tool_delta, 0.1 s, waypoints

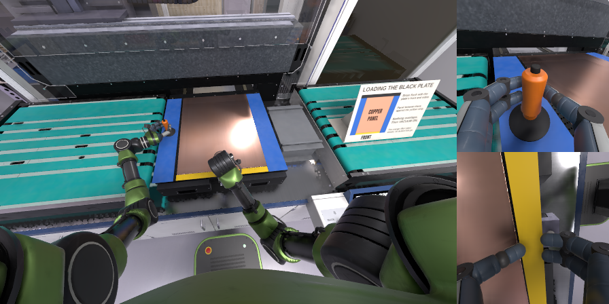R -30 683 335, 0 100 0, 11 0 -99, 18, tips 0 -18 129, 12 18 130, -12 18 130. L -352 623 607, 29 17 94, 95 0 -30, 22, tips 0 20 145, 12 -19 146, -12 -19 146. Base. Camera 842, 0 83 56, 100 0 0

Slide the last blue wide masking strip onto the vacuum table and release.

R500500502500500499485t500503499i500498500m500498500 L499500500501499500485t500471486i500524490m500525489 B500500500
